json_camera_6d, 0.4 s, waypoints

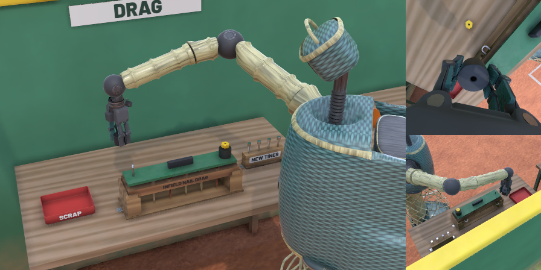R -333 12 2106, 2 87 50, 66 36 -65, 52. Camera 2116, 0 -86 -51
{"arm": {"position": [-0.333, 0.012, 2.106], "rotation": [0.748, -0.341, 0.570, 0.664, 0.362, -0.655], "gripper": 0.052}}

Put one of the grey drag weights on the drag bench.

{"arm": {"position": [-0.376, 0.037, 2.203], "rotation": [0.747, -0.340, 0.571, 0.665, 0.371, -0.649], "gripper": 0.042}}
